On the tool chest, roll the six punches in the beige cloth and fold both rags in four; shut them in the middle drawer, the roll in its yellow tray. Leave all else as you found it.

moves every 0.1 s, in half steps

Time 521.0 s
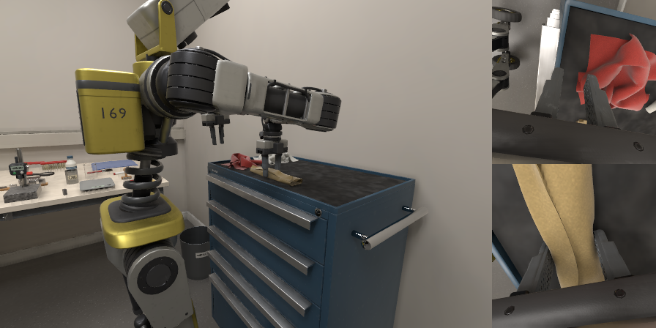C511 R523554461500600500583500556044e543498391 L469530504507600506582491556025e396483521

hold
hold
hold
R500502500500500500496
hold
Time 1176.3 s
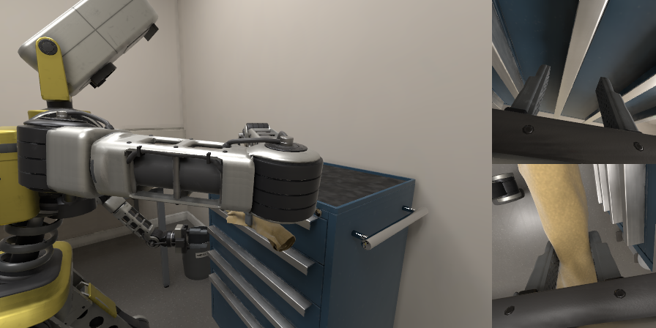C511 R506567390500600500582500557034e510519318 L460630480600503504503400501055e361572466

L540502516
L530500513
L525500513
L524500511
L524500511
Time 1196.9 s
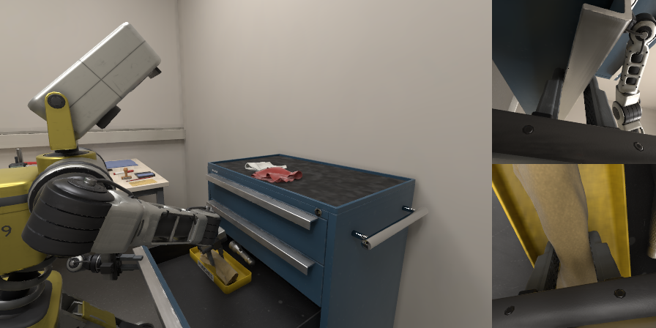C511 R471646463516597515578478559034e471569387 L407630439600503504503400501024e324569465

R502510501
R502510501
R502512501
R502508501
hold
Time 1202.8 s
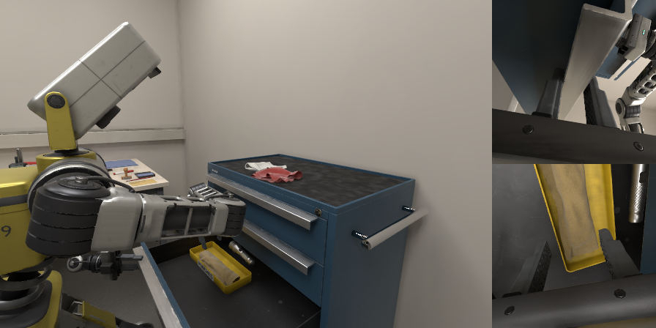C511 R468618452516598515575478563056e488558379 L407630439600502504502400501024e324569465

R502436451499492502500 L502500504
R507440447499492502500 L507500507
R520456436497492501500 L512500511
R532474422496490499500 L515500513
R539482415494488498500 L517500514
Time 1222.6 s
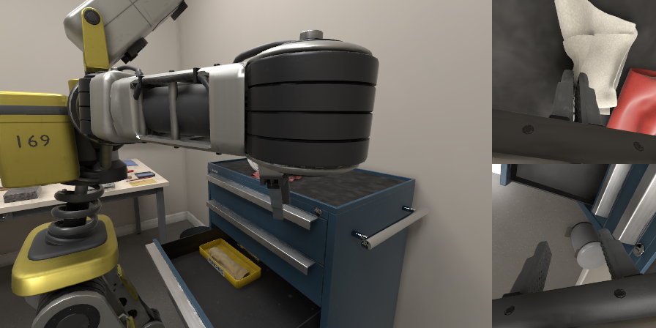C511 R520552372514598511538485591056e511500294 L514543497516599499562489422004e434502491

L501468496
L501468496
L499466494501500503500
L497464491
L496464488501502503500
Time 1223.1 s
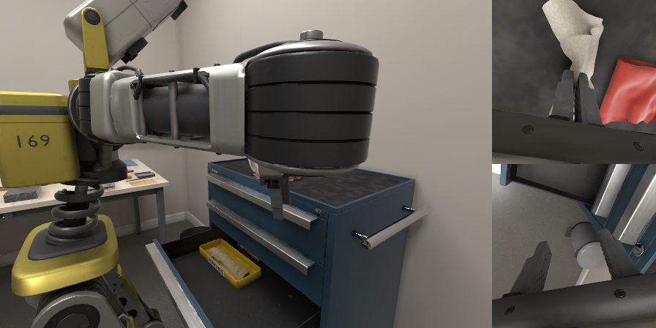C511 R520552372514598511538485591056e511500294 L514533495515599500562490422004e435497490

L497462491501502503500
L497462491502500504500
L498464489502500504500
L496464488
L496464488501502503500
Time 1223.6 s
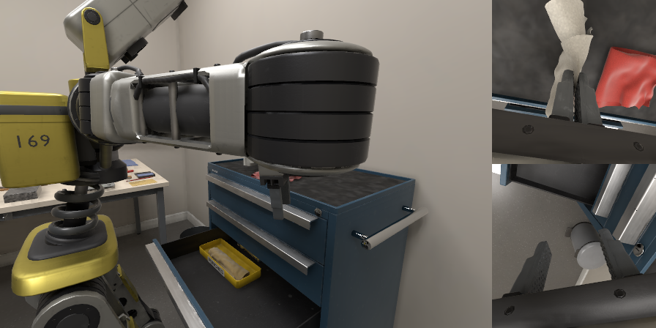C511 R520552372514598511538485591056e511500294 L513523492512599501561493421004e437491488

L496464488
L498466489502502504500
L499478494
hold
hold
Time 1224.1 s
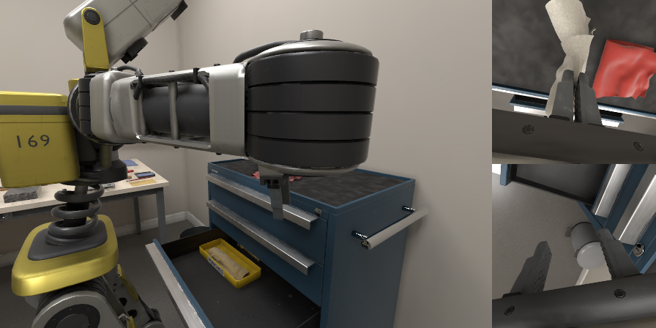C511 R520552372514598511538485591056e511500294 L512517490510599501560495420004e439487486

hold
hold
hold
hold
hold
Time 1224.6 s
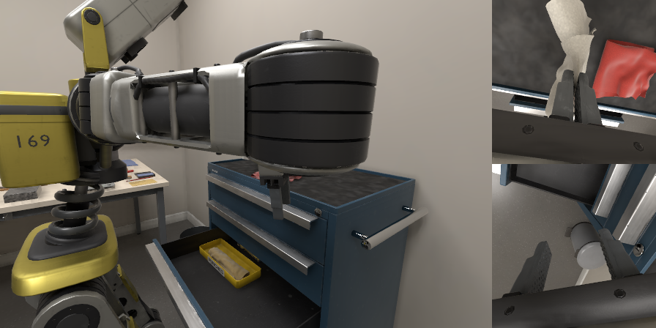C511 R520552372514598511538485591056e511500294 L512517490510599501560495420004e439487486

hold
hold
hold
hold
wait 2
L480498476
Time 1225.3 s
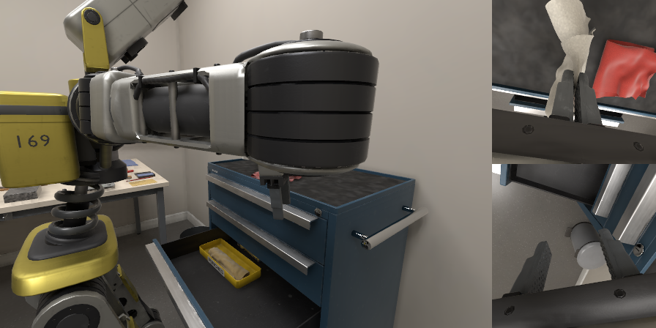C511 R520552372514598511538485591056e511500294 L512517490510599501560495420004e439487486

L461498451499500502500e465502529
L452496443e460488530
L452496443496500502500e461476524
L453498441e465476519
L453498441498500503500
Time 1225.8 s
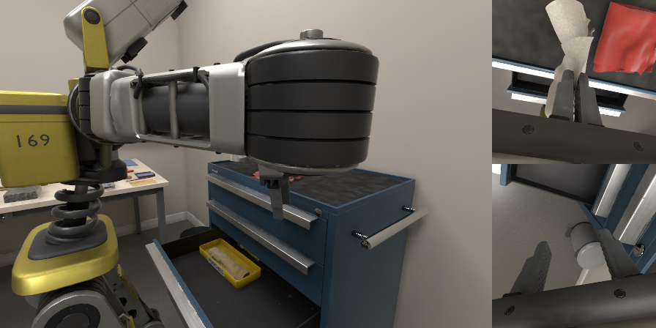C511 R520552372514598511538485591056e511499294 L501517476509600500560495420004e429484493

L452496443498500503500
L453496441e482490509
L459500440498500503500e482478505
L464506439e490480500
L467508439497500501500
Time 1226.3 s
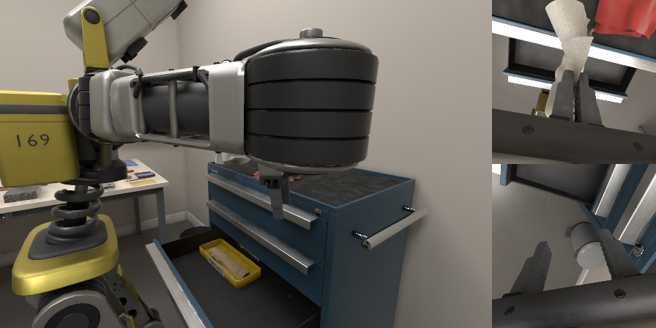C511 R520552372514598511538485591056e511499294 L489517460507600499560495420004e424480495

L469508440
L467508439497500501500
L467508439496500502500
L467508439
L471512439497500501500
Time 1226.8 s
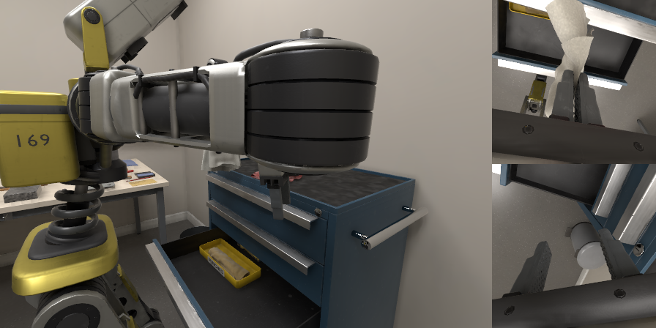C511 R520552372514598511538485591056e511499294 L480519443507600497561494421004e426480494

L487530448497500501500
L503548453
L511556456497502501500
L512558457496502499500
L511558459496502499500
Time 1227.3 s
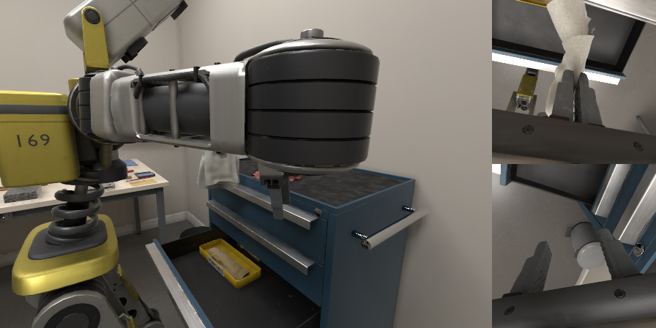C511 R520552372514598511538485591056e511499294 L480531430507600495560492420004e433485490

L511556459
L509556458497502501500
L511558459496502499500
L515562464496500499500
L522564469
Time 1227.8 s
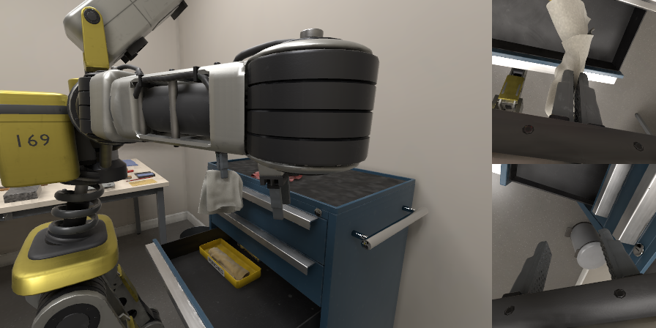C511 R520552372514598511538485591056e511499294 L483548419506599491559489420004e441494485

L523566470498500499500
L523566470
L522566471498502496500
L522566471
L522566471497500498500
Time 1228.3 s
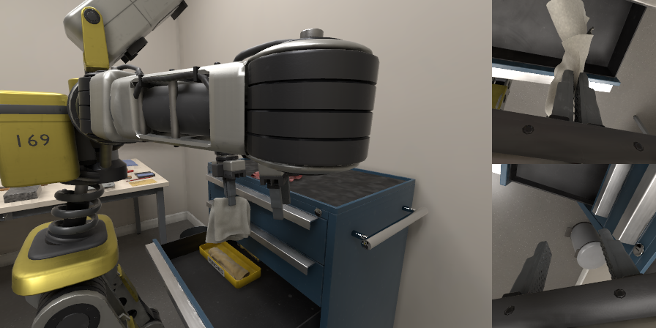C511 R520552372514598511538485591056e511499294 L489566411507599490558488420004e447504477

L523566470
L523566470
L523566470498502496500
L522566471
L522566471497500498500
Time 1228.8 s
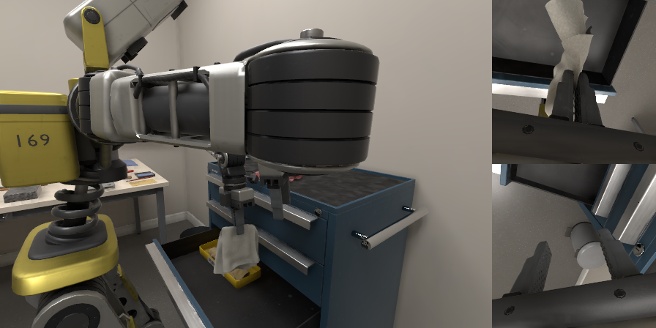C511 R520552372514598511538485591056e511499294 L496584403509599488558485420004e451515468

L523566470
L523566470498500499500
L522566471
L521564473498500496500
L518558478
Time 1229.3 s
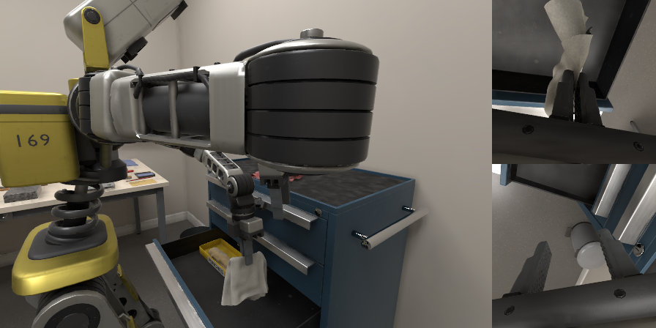C511 R520552372514598511538485591056e511499294 L502602395510599486557483420004e454526456

L511552484497500498500
L511548488497500498500
L510548490497500498500
L508550488497500498500
L508546488
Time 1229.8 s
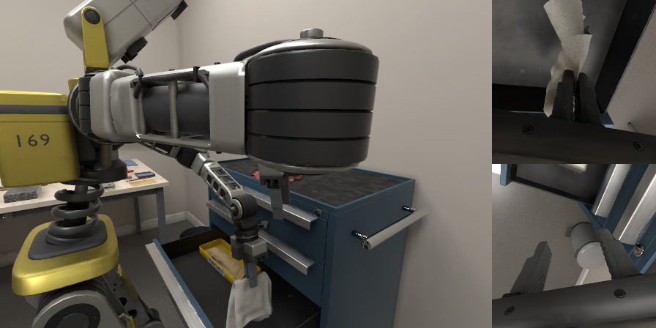C511 R520552372514598511538485591056e511499294 L504616391511598484557480420004e452534448

L505528493499500497500
L502508497
hold
hold
hold
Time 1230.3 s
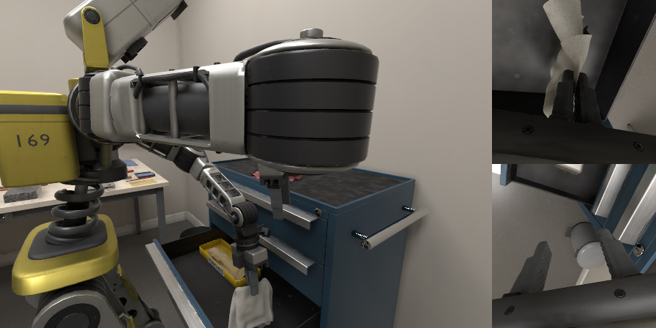C511 R520552372514598511538485591056e511499294 L505620390512598483557479420004e452535445

hold
hold
hold
L498506503
L497512505
L497516505
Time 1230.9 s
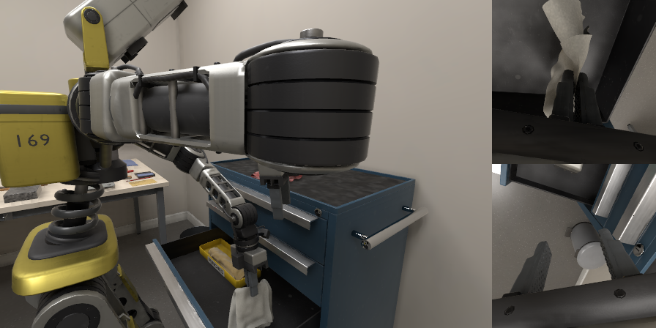C511 R520552372514598511538485591056e511499294 L505621391512598483557479420004e451536445

L497516505
L492514509498500499500
L487510515497500498500
L486510517497500498500
L488510518496500499500
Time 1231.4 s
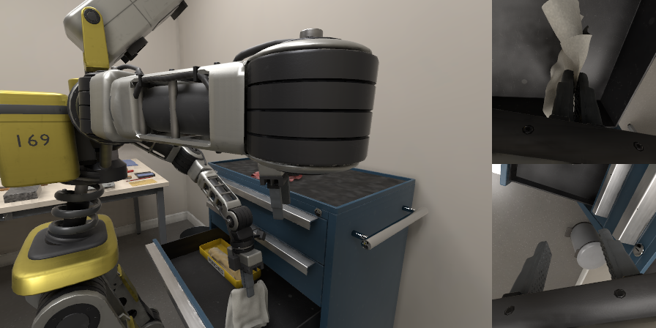C511 R520552372514598511538485591056e511499294 L502625394513597482556477421004e449538449

L486510517496500499500
L485510519497500498500
L485510519497500498500
L488510518497500498500
L488510518497500498500
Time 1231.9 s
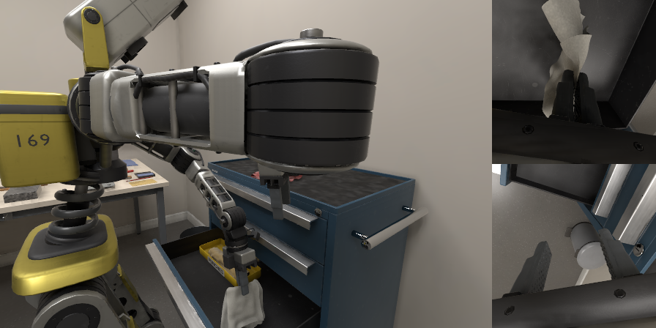C511 R520552372514598511538485591056e511499294 L498628399515596478556474421004e446539456

L485510519497500498500
L484516520495500497500
L485522521493500495500
L485524521493500495500
L485522519492500494500
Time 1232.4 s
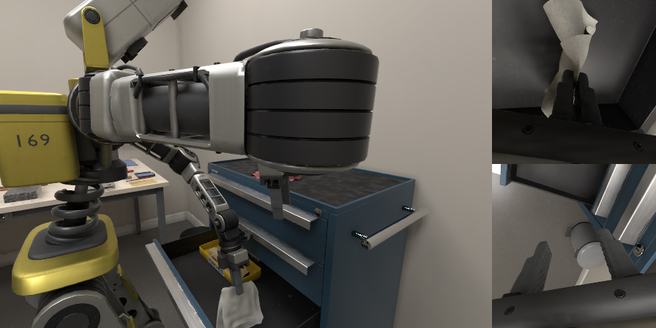C511 R520552372514598511538485591056e511499294 L494633405519595473555468423004e441541462

L485522519492500494500
L484522520492500494500
L484522520492500494500
L484524520493500493500
L485524521493500493500
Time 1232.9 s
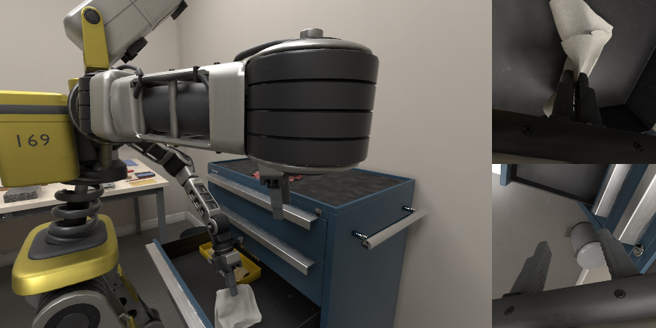C511 R520552372514598511538485591056e511499294 L490639410524591467553459426004e435545467

L482524522490500493500
L484524523490500493500
L484526523490500493500
L484524520490500493500
L484524520490500493500
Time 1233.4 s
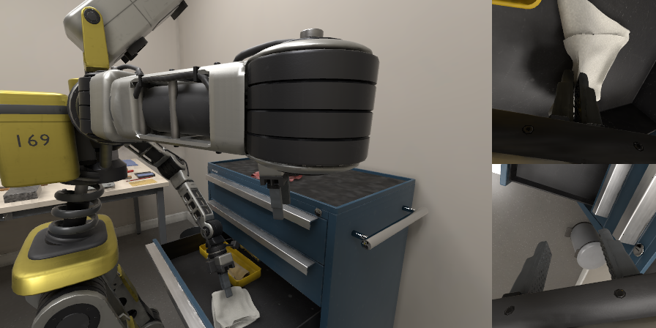C511 R520552372514598511538485591056e511499294 L485645416529586458550449430004e428548470

L486520517492500494500
L489516516493500495500
L487516515493500495500
L490516515493500495500
L493510510
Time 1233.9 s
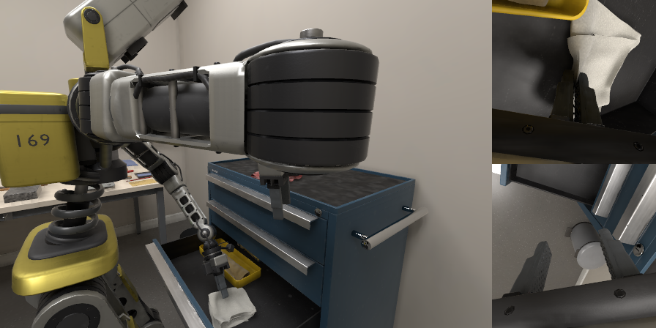C511 R520552372514598511538485591056e511499294 L482650420533582453548443433004e420553471

hold
hold
hold
hold
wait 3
L498498499500500500520
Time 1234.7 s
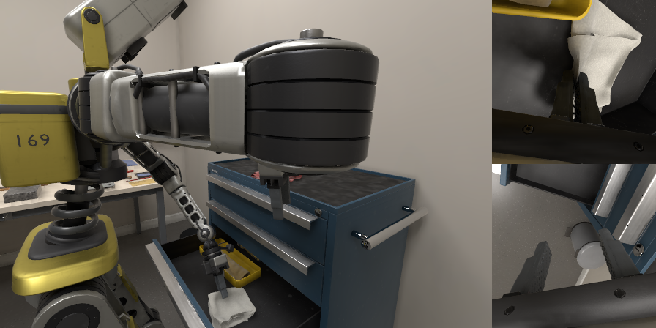C511 R520552372514598511538485591056e511499294 L482650420533582453547443433004e420553471

L498496499
L499494502
L498494503
L498494503
L499492502
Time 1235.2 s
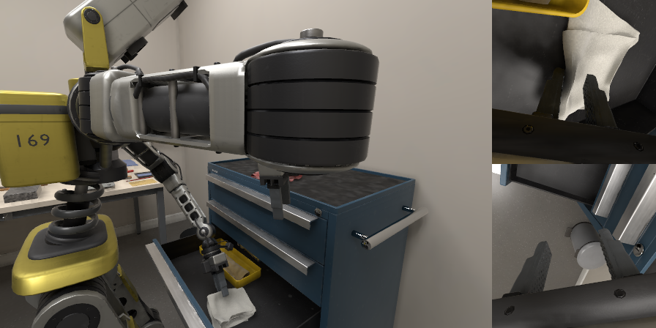C511 R520552372514598511538485591056e511499294 L482648421533582453547443433024e420552472

L497488505
L494484508
L493482510
L493482510
L494482508
